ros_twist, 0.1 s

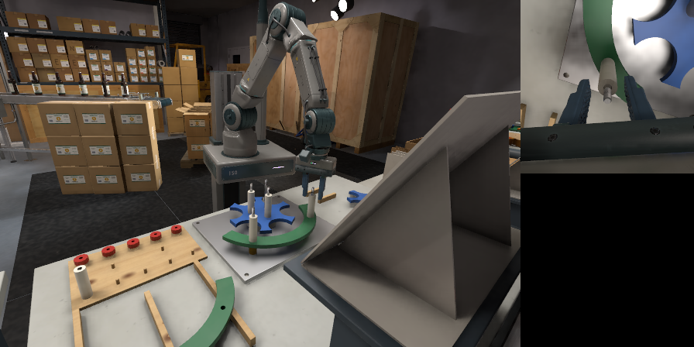R 484 97 124, 1 0 -100, -77 -64 -1, 38. Base. Camera 1098 -338 470, -86 36 -36, 38 93 2

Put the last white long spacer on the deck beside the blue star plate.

twist: {linear: {x: 0.003, y: -0.061, z: 0.185}, angular: {x: 0.00, y: 0.00, z: 0.00}}
gripper: {position: 0.041}
cmd_vel: {linear: {x: 0.000, y: 0.000}, angular: {z: 0.00}}
